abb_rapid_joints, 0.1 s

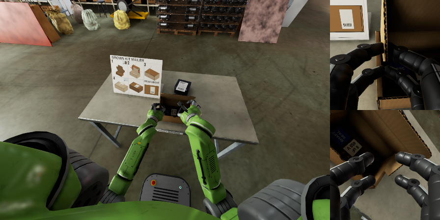R joints -31 -34 53 119 13 -104 94, 478 -58 227, 81 9 -58, 49 -66 58, 28, tips 19 -22 147, 18 22 146, -18 22 146, -18 -22 146. L joints -16 -44 52 97 -3 -46 118, 548 109 118, 92 -9 -39, -9 -100 0, 0, tips 19 5 146, 18 -7 145, -18 -5 145, -18 5 145. Torso joints 671. Base. Camera 103 11 708, 58 8 -81, 14 -99 0
T_ROB_R: MoveAbsJ [-30.9,-34.1,53.3,118.7,12.7,-103.8,93.7], vmax, fine, tool0;
T_ROB_R: g_MoveTo 28.0;
T_ROB_R: Set_thumb [18.5,-22.0,146.6];
T_ROB_R: Set_index [18.4,22.0,146.0];
T_ROB_R: Set_middle [-18.4,22.0,146.3];
T_ROB_R: Set_ring [-18.4,-22.2,146.3];
T_ROB_L: MoveAbsJ [-15.7,-43.8,51.8,96.8,-3.0,-45.7,117.7], vmax, fine, tool0;
T_ROB_L: g_MoveTo 0.0;
T_ROB_L: Set_thumb [18.7,5.3,145.6];
T_ROB_L: Set_index [18.4,-6.8,145.0];
T_ROB_L: Set_middle [-18.4,-4.7,144.6];
T_ROB_L: Set_ring [-18.4,4.7,144.6];
Set_torso [670.6];
Set_base [0.0,0.0,0.0];

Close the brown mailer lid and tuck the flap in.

T_ROB_R: MoveAbsJ [-34.4,-26.1,57.3,111.8,16.6,-116.6,87.8], vmax, fine, tool0;
T_ROB_R: Set_thumb [18.5,-22.4,146.6];
T_ROB_R: Set_index [18.4,22.1,146.0];
T_ROB_R: Set_middle [-18.4,22.1,146.3];
T_ROB_R: Set_ring [-18.4,-22.3,146.2];
T_ROB_L: MoveAbsJ [-15.6,-42.5,49.9,97.4,-2.5,-46.3,117.4], vmax, fine, tool0;
T_ROB_L: Set_thumb [17.7,-20.7,129.5];
T_ROB_L: Set_index [21.4,29.2,121.0];
T_ROB_L: Set_middle [-18.4,29.3,120.6];
T_ROB_L: Set_ring [-18.4,-29.3,120.6];
Set_torso [672.8];
Set_base [0.2,0.0,0.0];
